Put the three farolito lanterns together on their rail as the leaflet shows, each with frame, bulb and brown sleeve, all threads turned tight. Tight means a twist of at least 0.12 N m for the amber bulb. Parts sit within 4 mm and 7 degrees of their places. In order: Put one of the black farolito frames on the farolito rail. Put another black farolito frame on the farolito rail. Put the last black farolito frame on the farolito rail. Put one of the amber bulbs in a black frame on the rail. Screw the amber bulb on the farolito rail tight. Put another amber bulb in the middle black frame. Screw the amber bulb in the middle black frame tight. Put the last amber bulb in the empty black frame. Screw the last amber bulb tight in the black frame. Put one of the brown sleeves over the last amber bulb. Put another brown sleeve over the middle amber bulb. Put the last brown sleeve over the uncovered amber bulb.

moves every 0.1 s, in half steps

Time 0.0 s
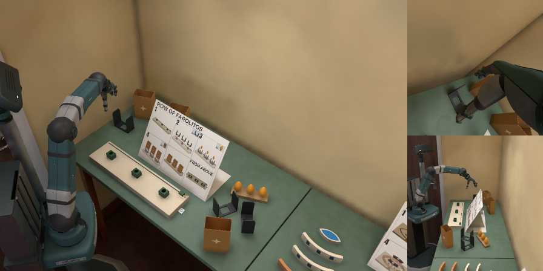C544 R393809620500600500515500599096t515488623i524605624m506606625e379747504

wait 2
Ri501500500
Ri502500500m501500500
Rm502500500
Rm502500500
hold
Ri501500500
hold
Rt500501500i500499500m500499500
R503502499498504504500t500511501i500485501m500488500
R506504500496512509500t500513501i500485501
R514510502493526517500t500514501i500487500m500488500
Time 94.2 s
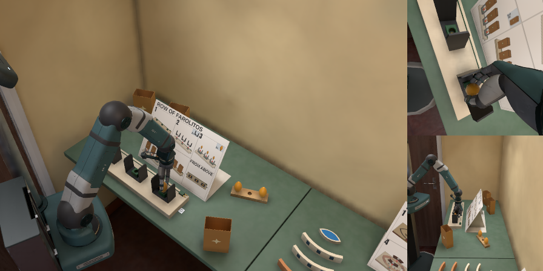C544 R463837514485580442520560578034t515526624i524574625m507575625e435707480

R512500494500612500500t501512497i499493499m499492498
R509500492500614500500t502512497i499493499
R507498491500612500500t505513497i498492499m500493499
R507498488500606500500m500493498
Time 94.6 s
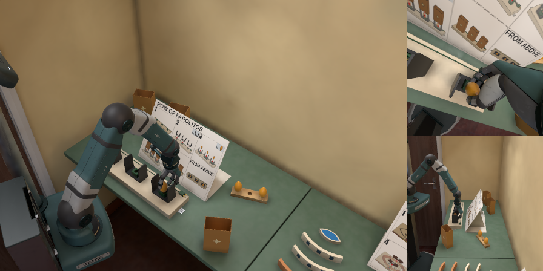C544 R463837514448580471570560539031t511527624i525574626m506573625e438707477

R505498491500570500500t507513497
Rt508512497i498491498
R499500502
hold
Rt507509498i498493499m500497500
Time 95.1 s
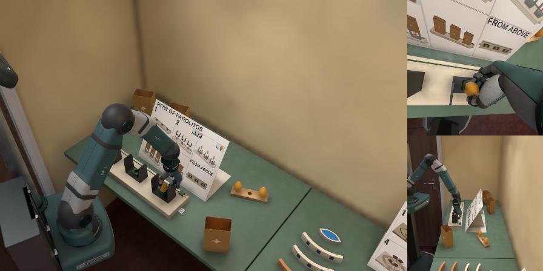C544 R464837514443580482576560524031t511527623i525574626m506572624e438706476

Rt502503500i499498500m500499500
Rt500499500i500501500m500501500
Rt500497500i500503500m500503500
Rt501497500i500503500m500503500
hold
Rt501496500i500499500
Rt502496500m500499500
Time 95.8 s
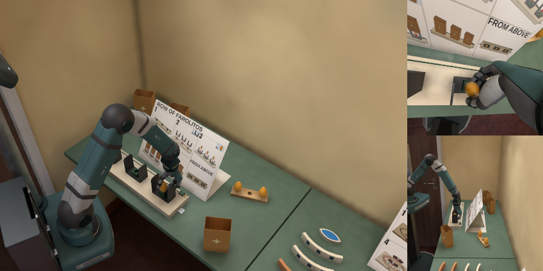C544 R464837514443580482576560524038t511523624i525577626m506575625e438706476

R499500502500494500500t503496501i499498500
R498500506500456500500m500500501
R496500512500414500500
R494500513500392500500
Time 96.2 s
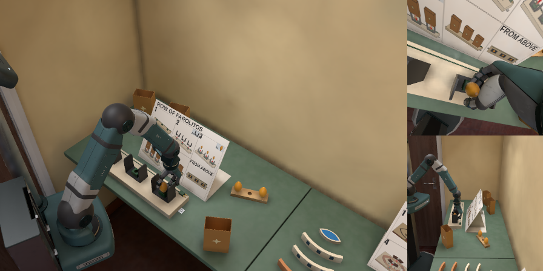C544 R463837514451580466565560546042t514519625i524576626m506575625e438707477

R491500508500388500500
R491500505500388500500
R490500503500394500500t501507500i500493500m500494500
R493500502500432500500t501512500i500487500m500488500
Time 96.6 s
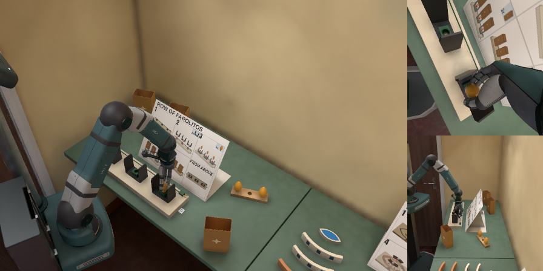C544 R463837515490580441513560579039t514520625i524574626m506574626e435708481

R497500500500474500500t501506500i500493500m500494500
Rt501508498i499498499m500498498
Rt501520494i498493497m500493496
Rt502531489i498487496m500487494
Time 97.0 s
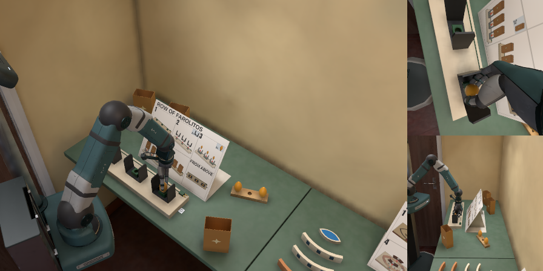C544 R463838515498580440503560580033t515523625i524571626m506572626e435707481

R501498498500508500500t502528490i498486496
R506498499500546500500t502530489i498483495m500483494
R510500497500588500500
R511500496500610500500m499482494
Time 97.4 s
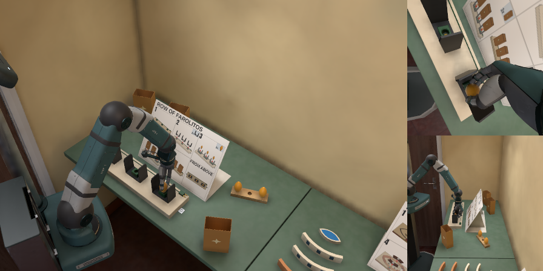C544 R463838515479580444528560575030t511526624i525569625m507573625e436707480

R512498492499614502500
R512498489499616502500t510530490i497485496
R508498486500610500500t514529490
R506498489500572500500t518528490m499481493
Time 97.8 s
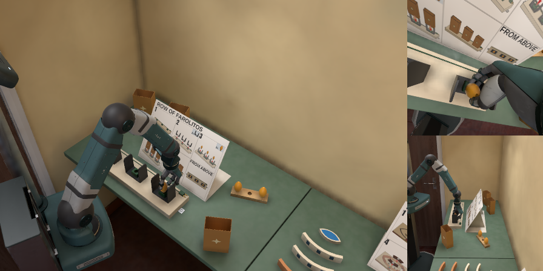C544 R464838515445580476573560533027t503528622i526569625m507572625e438706476

Rt520528491i496483495m499482494
R497500500
Rt521527490i495482494m499484494
Rt514522494i496486496m499488496
R496500502t505507499i498495499m500496499
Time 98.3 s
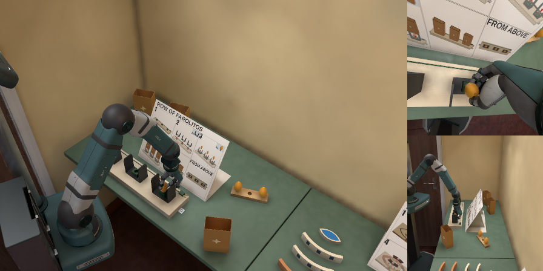C544 R464837514443580483577560524026t505529623i526570626m506570625e438706476

Rt500499500i500501500m501501500
Rt500497500i500503500m501504500
Rt501495500i500505500m501505500
Rt507490501i499506500m500507500
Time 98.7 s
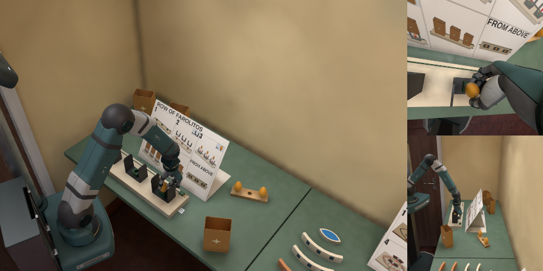C544 R464837514443580483577560523034t504525623i526574626m507574625e438706476

Rt509492502i498504500m500506500
Rt508495502i498500500m500501500
R501500498500494500500t505499501m500497500
R499500504500456500500
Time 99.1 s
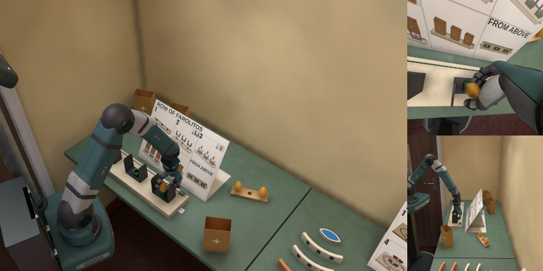C544 R463837514443580482576560524044t513518625i524576626m507578625e438706476

R497500507500412500500t502501500
R493500509500390500500
R491500508500386500500
R491498505500386500500
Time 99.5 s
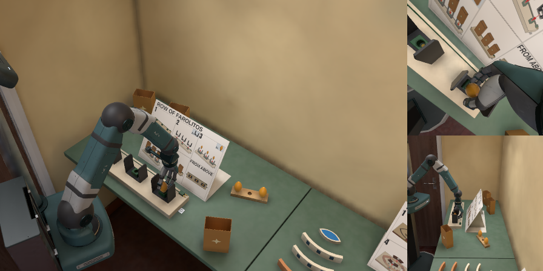C544 R463838515469580449542560568042t515518625i524576626m507576625e437707479

R490500503500394500500t500506500i499493500m500494500
R493500502500432500500t500512500i499487500m500488500
R497500500500474500500t500512500i500488500m500494500
Rt501506498i500497498m500498498
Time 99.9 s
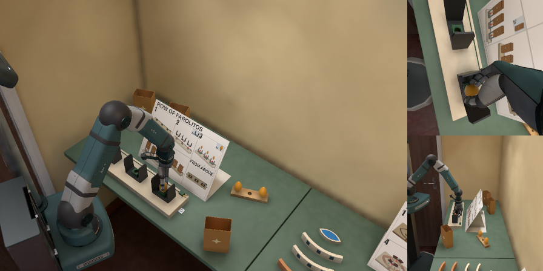C544 R463838515498580440503560580033t515523625i524570627m507571627e435707481

Rt502518494i498493497m500493496
Rt503529489i497487495m499487494
R500498500500508500500i498485496m499486495
R503498500500546500500t502529490i498482495m499484495
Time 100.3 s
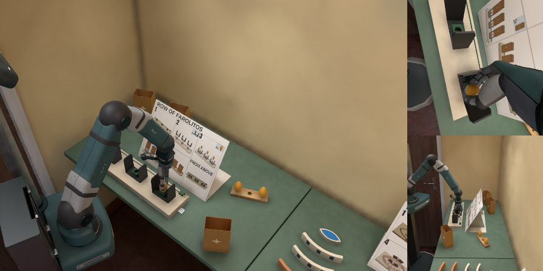C544 R463838515497580440505560580031t515525624i524571625m506572625e435707481

R510498497500588500500
R511498496499610502500t506528490i497483495
R512498492500614500500t510528490m500483494
R512498489500616500500
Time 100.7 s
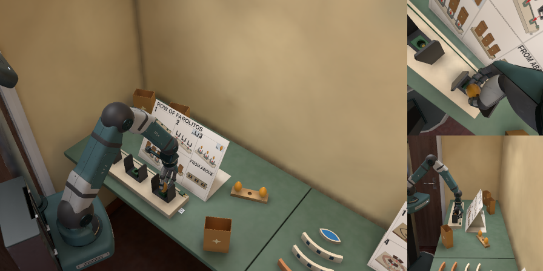C544 R463838515459580456555560558029t505527623i526569625m506572625e437707478

R507498488500610500500t516527491
R502498491499572502500t519526491i496483495
hold
Rt521524492i495481494
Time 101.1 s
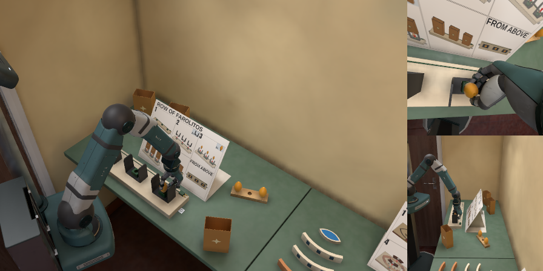C544 R464837514443580483577560523024t504530622i526570625m506569624e438706476

R495500503t522524492m500487495
Rt516519495i496485496m500490497
R493498505t506507499i500495499m500497499
Rt500499500i501501500m500501500
Rt500497500i501503500m500503500
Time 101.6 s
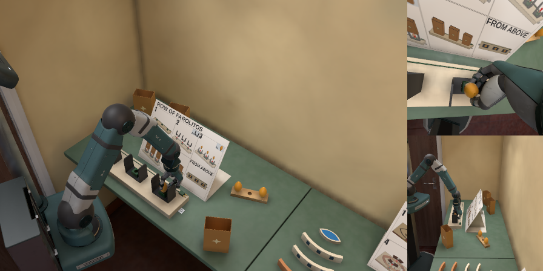C544 R464837514443580483577560523026t503530622i526572626m506570625e438706476

Rt501495500i500504500m500505500
R496500502500500500500t507490502i499505500m500507500
Rt510490502m501506500
R501500498t509494502i498500500
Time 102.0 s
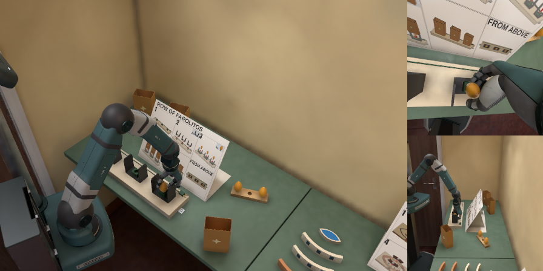C544 R463837514443580483577560523044t510519623i525578626m506578625e438706476

R501496498t506498501i499498500m500499501
R500486500m500497501
R500472500
R500450500t501500500
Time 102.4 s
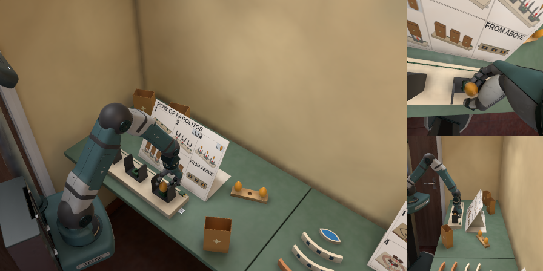C544 R464833514443580483577560523044t514518624i524577626m506578626e437704474

R500434497t501496500i499502499m500502499
R507432495501500498500i499503499m500502499
R517444491502498497500i500503500
R541468484505496494500
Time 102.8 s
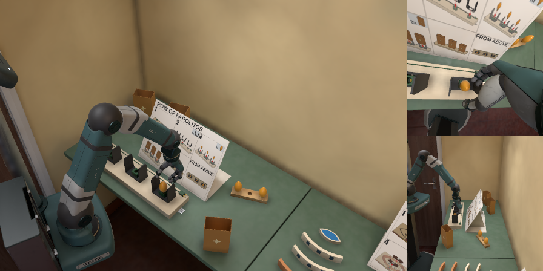C544 R466821513444581484578558525050t515515624i524579625m506579625e431698467

R564490477507494491500
R588500473511494486500
R604502473513492480500
R613506477512490476500
